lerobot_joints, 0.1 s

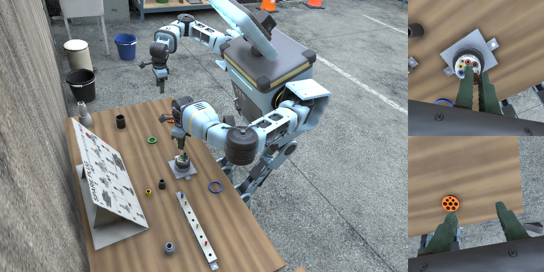R joints 128 72 -106 122 -87 86 -130, 407 -347 166, 0 0 -100, -1 -100 0, 58. L joints 116 23 -98 105 90 -83 37, 447 58 129, 1 0 -100, -70 -71 -1, 9. Torso joints 435. Base. Camera 777 828 954, -37 -64 -67, -90 42 8
{"right_j1.pos": 128.0, "right_j2.pos": 71.7, "right_j3.pos": -105.7, "right_j4.pos": 121.8, "right_j5.pos": -87.2, "right_j6.pos": 86.2, "right_j7.pos": -130.0, "right_grip.pos": 53, "left_j1.pos": 115.6, "left_j2.pos": 23.1, "left_j3.pos": -97.9, "left_j4.pos": 105.2, "left_j5.pos": 89.5, "left_j6.pos": -82.7, "left_j7.pos": 37.4, "left_grip.pos": 9, "t1.pos": 434.7, "forward.pos": 0.0, "left.pos": 0.0, "turn_left.pos": 0.0}

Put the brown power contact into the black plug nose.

{"right_j1.pos": 128.0, "right_j2.pos": 71.7, "right_j3.pos": -105.7, "right_j4.pos": 121.8, "right_j5.pos": -87.2, "right_j6.pos": 86.2, "right_j7.pos": -130.0, "right_grip.pos": 53, "left_j1.pos": 114.1, "left_j2.pos": 22.9, "left_j3.pos": -98.7, "left_j4.pos": 104.9, "left_j5.pos": 87.8, "left_j6.pos": -81.6, "left_j7.pos": 37.5, "left_grip.pos": 7, "t1.pos": 434.7, "forward.pos": -0.2, "left.pos": -0.1, "turn_left.pos": 0.0}
